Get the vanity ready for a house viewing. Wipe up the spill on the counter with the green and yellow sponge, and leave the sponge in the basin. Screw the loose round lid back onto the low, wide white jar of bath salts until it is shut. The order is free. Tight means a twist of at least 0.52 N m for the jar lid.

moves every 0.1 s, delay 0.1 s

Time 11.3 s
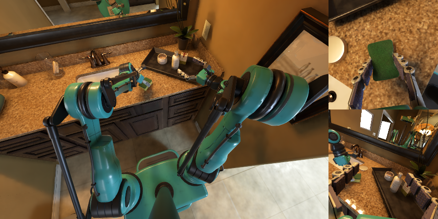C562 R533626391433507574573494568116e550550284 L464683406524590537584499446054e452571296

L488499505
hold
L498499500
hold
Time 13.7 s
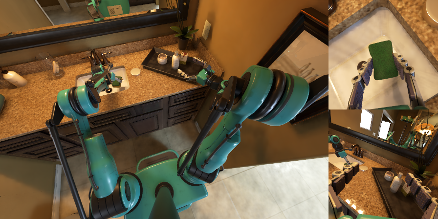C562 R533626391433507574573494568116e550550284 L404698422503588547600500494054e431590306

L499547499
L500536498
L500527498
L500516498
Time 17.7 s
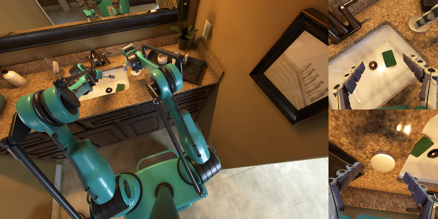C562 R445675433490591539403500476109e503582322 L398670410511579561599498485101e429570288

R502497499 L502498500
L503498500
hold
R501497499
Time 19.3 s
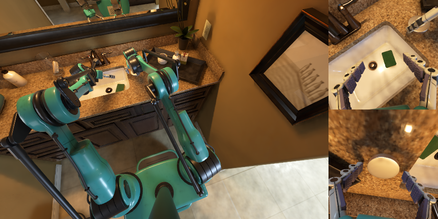C562 R444685439490591540403500476102e501592327 L398670410511579561599498485101e430570288

R501498499500500500468
hold
hold
hold
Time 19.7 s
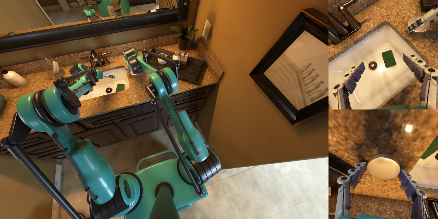C562 R444686439490591540403500476085e501592327 L398670410511579561599498485101e430570288

hold
hold
R503490498500497500500
R507479496499494499500 L502498500
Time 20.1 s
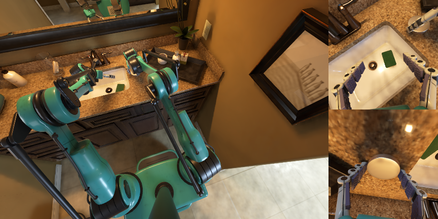C562 R444686439490591540403500476085e501592327 L398670410511579561599498485101e430570288

R514465493499489499500 L510497503501501500500
R522456489498486499500 L522497507503501500500
R533455485498483500500 L537497513504502499500
R544460481498481500500 L550497518506503499500
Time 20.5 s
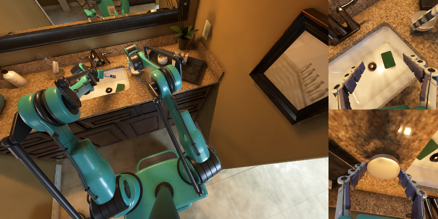C562 R448677437487592537406501466085e505585324 L401670411511578561599498485101e431570288

R551470477499480500500 L559496523506504498500
R556479474499481500500 L563497524507505498500
R558485473499482500500 L564497525507505498500
R559487472499482500500 L564497525507505498500
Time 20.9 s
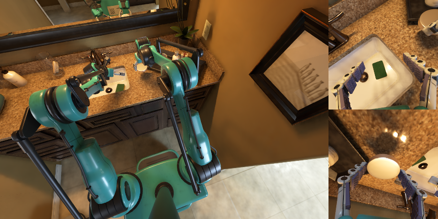C562 R462666430479592533416500446085e515572318 L418670418515574566598497481101e436570291

R559488472500482500500 L565496525507504498500
R559489472500482500500 L565496525507504498500
R559489472500483500500 L565496524508504498500
R559489472500483500500 L564497524508505498500
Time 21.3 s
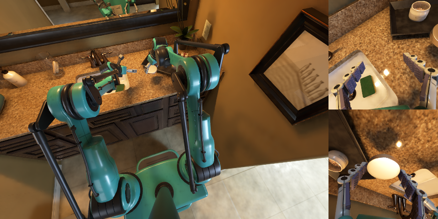C562 R482663421473592528429500430085e525563310 L439669427520568570597497476101e443572295

R557489473500483501500 L564497524508505498500
R553490475501484501500 L564497524508505498500
R543492479501487501500 L564497524508504498500
R532493484501490501500 L563497525508504498500
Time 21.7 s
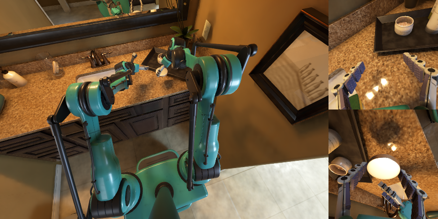C562 R500660412467592523444500417085e534557303 L460669435525562575595497470101e450576299

R518495490 L561500528508504498500
L557505531508504498500
L550512535508504499500
L542518537508504499500
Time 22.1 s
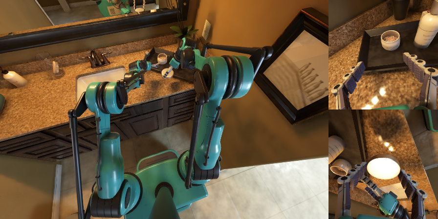C562 R509658409464591520451500413085e537556301 L480669445529554579594498466101e457583305

L530519532507504499500
L518517525
L508510514503501499500
L502504506
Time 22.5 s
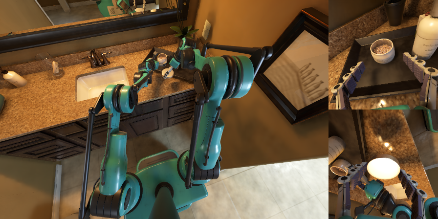C562 R509658408464591520451500413085e537556300 L492676456533548581592500462101e462596312

hold
hold
hold
hold
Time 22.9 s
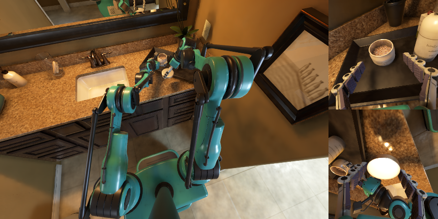C562 R509658408464591520451500413085e537556301 L493677458534547582592500462101e463599314

hold
L498497499
R498498498 L497497499
hold
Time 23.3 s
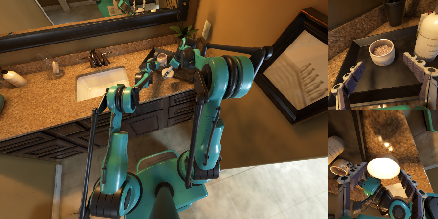C562 R509658409464591520451500413085e537556301 L493677458534547582592500462101e462599313

hold
hold
hold
L503504506
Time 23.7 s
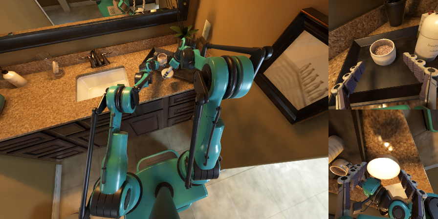C562 R508658408464591520451500413085e537556300 L493677458534547582592500462101e462599313

L506509513501501500497
L509513520
L510514522
L509512521501500499497
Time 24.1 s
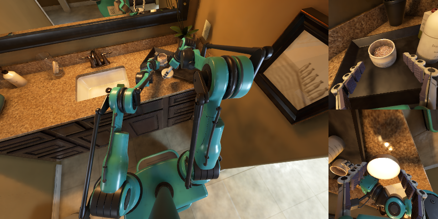C562 R508658408464591520451500413085e537556301 L494680461534547581592500461099e463604316

L508510518
L505506511
hold
L500499501500500500500
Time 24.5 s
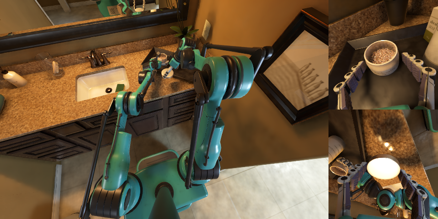C562 R508658408464591520451500413085e537556300 L497684468535546582592500461096e464615319

L499498499500500500470
hold
hold
hold
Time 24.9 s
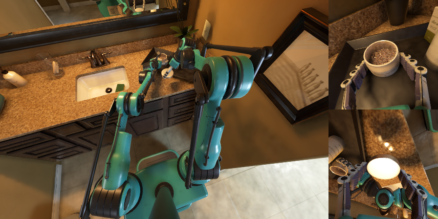C562 R508658408464591520451500413085e537556300 L497684469535546582592500461082e464616319

hold
hold
hold
L499488498
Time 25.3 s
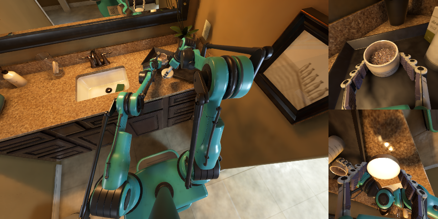C562 R508658408464591520451500413085e537556300 L497684469535546582592500461082e464616319

L499478496
L496468486500501500500
L493466473500502500500
L487474459501503500500
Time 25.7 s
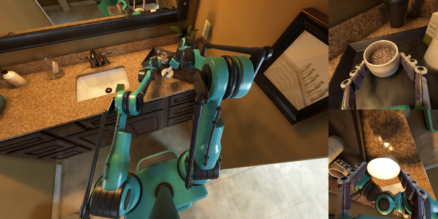C562 R508658408464591520451500413085e537556300 L497680467535547581592500461082e464611317

L484484449500504500500
L482493443500504500500
L482496440500505500500
L482497439500505500500
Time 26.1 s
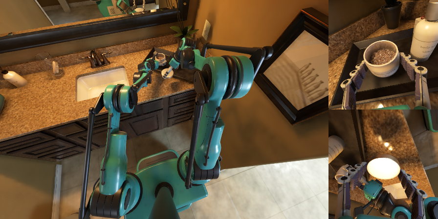C562 R508658408464591520451500413085e537556300 L493674455537546581591500458082e461594311

L482498439500505500500
L482498439499505500500
L483499440499505500500
L484503445499504500500
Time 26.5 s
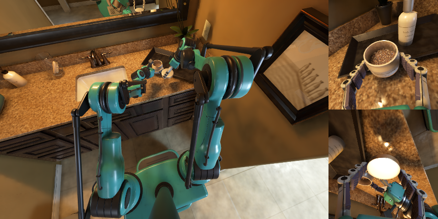C562 R508658408464591520451500413085e537556301 L487673433541546579588500453082e457582304

L486509453500504500500
L490519468
L494528482
L498530492
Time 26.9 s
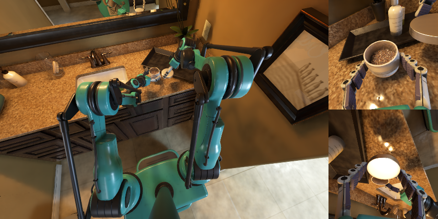C562 R508658409464591520451500413085e537556301 L482676418544546577586500450082e454577300

R498499500 L499525497
R491501502 L499514498
R481503505
R468506509
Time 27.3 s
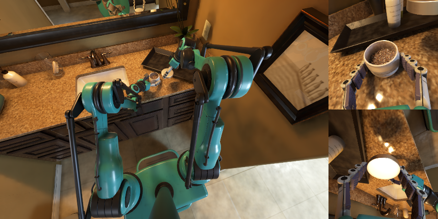C562 R508659409464591520451500413085e537556301 L482685416545546576586500449082e454582304

R458509513 L499499499
R452510515
R451510516500500500500
R458509513
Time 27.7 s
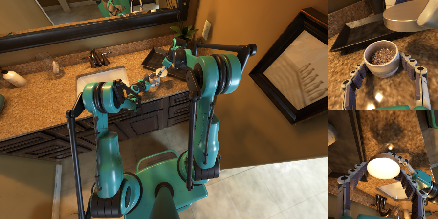C562 R496662413465591520451500413085e532559306 L482686416545546576586500449082e454583305

R467506510
R480503506500500500500 L500499499
L500499499500500500500
hold
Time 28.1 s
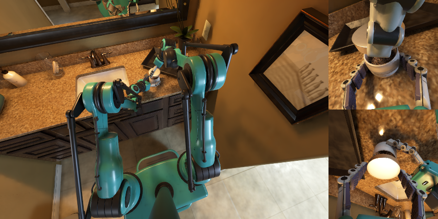C562 R484665417465592520451500413085e528563311 L482686416545546576586500449082e454583305

hold
hold
R500509499
R500518498
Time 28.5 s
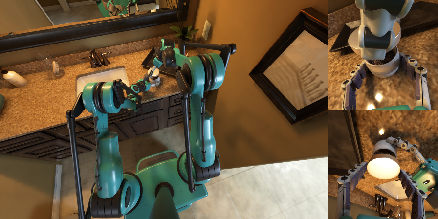C562 R483665418465592520451500413085e527564312 L482686416545546576586500449082e454583305

R500523499
R500521499
R500517499
R500514499
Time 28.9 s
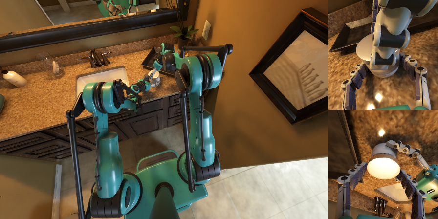C562 R483672418465591520451500413085e527566314 L482686416545546576586500449082e454583305

R500508498
hold
hold
R500500498500500500500
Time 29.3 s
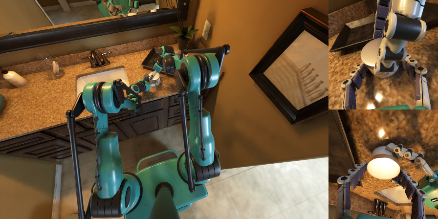C562 R484675418464591520451500413085e526567316 L482686416545546576586500449082e454583305

hold
hold
R500501498500500500512
hold
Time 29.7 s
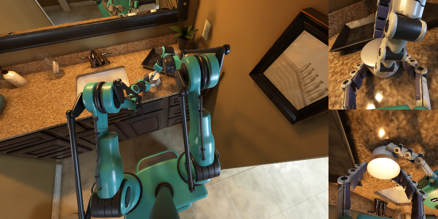C562 R484675418464591520451500413085e527567316 L482686416545546576586500449082e454583305

hold
hold
hold
hold
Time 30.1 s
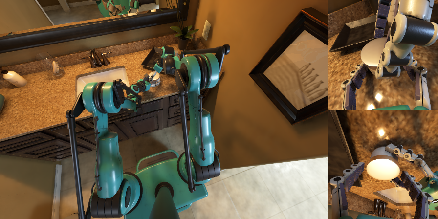C562 R484676417464591520451500413097e527567316 L482686416545546576586500449082e454583305

R499497499499499498500
R499497499498498494500
R499496500496495489500
R499496500494493483500
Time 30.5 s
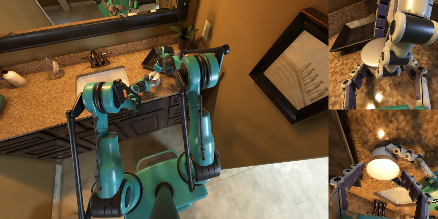C562 R484676417466592519452500412097e526567316 L482686416545546576586500449082e454583305

R498496500491491479500
R498495499490490477500
R498495499491491480500
R499496499493493484500
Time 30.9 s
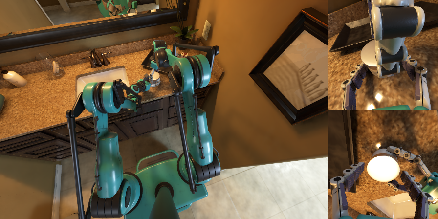C562 R483675418485598508460501408097e521571320 L482686416545546576586500449082e454583305

R499497499495495489500
hold
hold
hold
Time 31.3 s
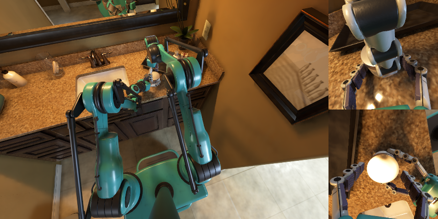C562 R483674418499600500467500406097e517576323 L482686416545546576586500449082e454583305

hold
R500500499500500500496
R500501500500500500473
R500502500
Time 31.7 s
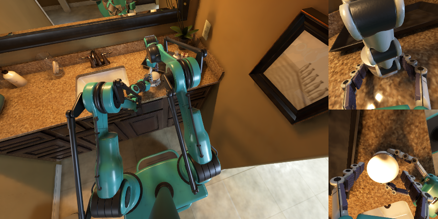C562 R483674418500600500467500406096e517576323 L482686416545546576586500449082e454583305

hold
R500502499
R500502499500504500500
R500503499500523500500
